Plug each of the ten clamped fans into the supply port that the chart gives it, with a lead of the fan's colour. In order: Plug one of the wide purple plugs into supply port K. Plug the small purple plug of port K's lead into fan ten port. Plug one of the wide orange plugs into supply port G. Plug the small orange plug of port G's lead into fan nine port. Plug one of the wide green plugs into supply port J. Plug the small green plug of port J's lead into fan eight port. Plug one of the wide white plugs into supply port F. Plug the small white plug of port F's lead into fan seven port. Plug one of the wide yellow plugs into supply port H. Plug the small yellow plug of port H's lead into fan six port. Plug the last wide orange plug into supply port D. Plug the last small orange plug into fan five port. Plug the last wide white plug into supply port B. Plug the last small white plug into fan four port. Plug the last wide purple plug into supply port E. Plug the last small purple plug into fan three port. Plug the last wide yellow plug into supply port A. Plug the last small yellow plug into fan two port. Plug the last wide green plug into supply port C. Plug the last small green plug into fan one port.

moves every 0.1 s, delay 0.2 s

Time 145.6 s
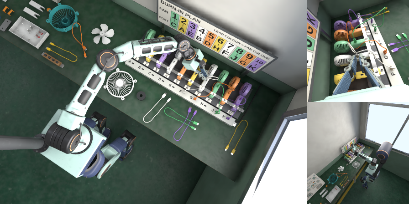C579 R569782341555576466447501415011e450710336

R502504499
R499504501500500500500
R499506501
R499509501
R499512501
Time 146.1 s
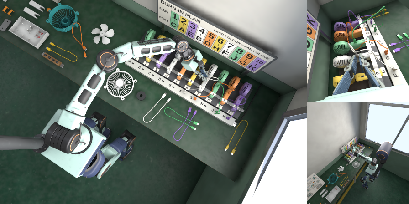C579 R570784341557575465446501416011e450712337

R499514501
hold
hold
R500503500
R500498500
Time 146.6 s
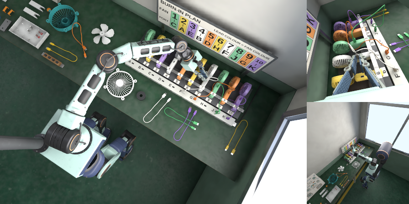C579 R570785341557574465446501416011e450713337

R500497500
hold
hold
R499498500500500499519
hold
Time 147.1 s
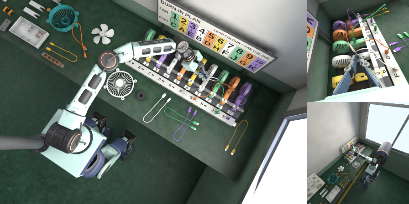C579 R570785341556576466446501416011e450712336

hold
R500500500
hold
hold
R498492501
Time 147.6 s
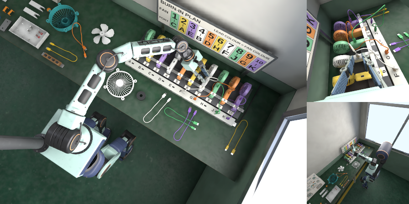C579 R570784341556575466446502416030e450712336

R495478503
R489464503501498502500
R483457501503495507500
R477462494506490514500e492442490
R472476484508484523500e505434475
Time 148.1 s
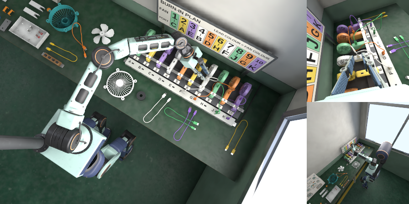C579 R566771342554578469450501414030e445699337

R468487478509479529500e520438462
R467491477508477532500e531454457
R466492477506476533500e536474459
R466493476503476532500
R466497475500475531500
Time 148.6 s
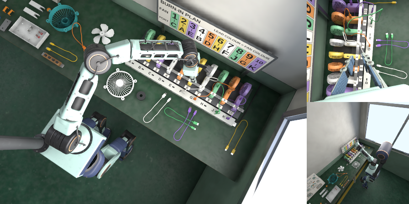C579 R548762331515599495486497401030e454672319

R467499475497473529500
R467502474494471528500
R466504474492470526500
R466506474491469523500
R467508474489468520500
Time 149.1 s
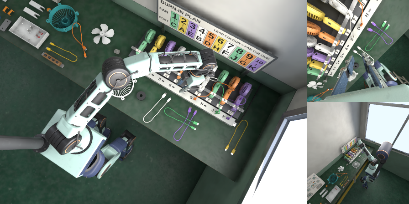C579 R530761318468593483539497408030e469678310

R468508475487467519500
R473507477487470515500
R478507481488475512500e480507522
R484504487491483508500
R491503492494490504500
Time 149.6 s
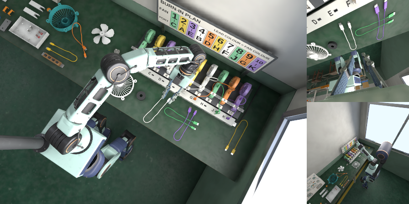C579 R515765306462575445582500443030e463682319

hold
hold
R500500500
hold
B500499500
B500497500
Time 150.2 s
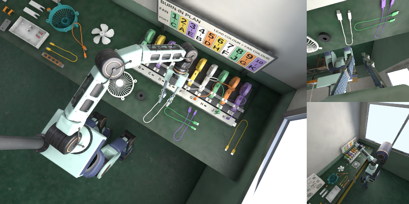C579 R512765304464570438587500450030e460683322

B500494500
B500491500
B500488500
B500485500
B500483500
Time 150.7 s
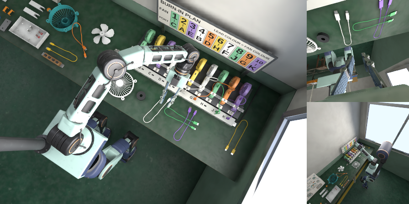C579 R515765302464570438587500450030e463683320

B500480500
B500477500
B500474500
B500473500
B500471500
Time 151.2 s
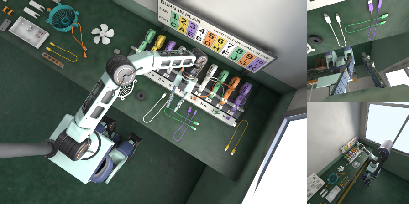C579 R525765295464570438587500450030e473683314

B500469500
B500467500
B499465500
B499463500
B500463500
